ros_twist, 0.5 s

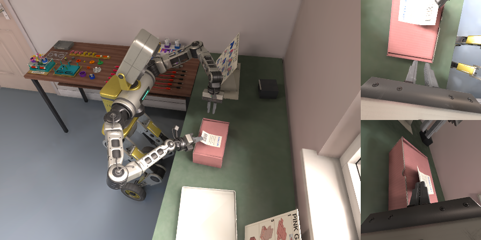R 447 -74 875, 59 72 -37, 49 4 87, 0. L 458 106 918, 1 -26 -96, -100 -3 0, 18. Base. Camera 666 -851 1942, -26 61 -75, 94 34 -5

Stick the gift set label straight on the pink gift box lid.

right_twist: {linear: {x: -0.003, y: 0.000, z: -0.012}, angular: {x: 0.00, y: 0.00, z: 0.00}}
right_gripper: {position: 0.012}
left_twist: {linear: {x: 0.114, y: -0.204, z: -0.049}, angular: {x: 0.43, y: -0.04, z: 0.09}}
left_gripper: {position: 0.018}
cmd_vel: {linear: {x: 0.000, y: 0.000}, angular: {z: 0.000}}
